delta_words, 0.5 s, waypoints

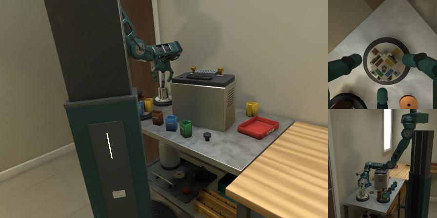R -37 336 1324, -10 94 33, 87 24 -43, 71, tips 0 -45 152, 38 22 152, -37 22 152. Base. Camera 470, -3 36 93, 100 9 0

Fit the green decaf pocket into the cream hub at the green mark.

R right 23 up 99 near 144 tipnear 2 cw 29 tipright 4 open 1t500500501i501501500m499500500 B500500500
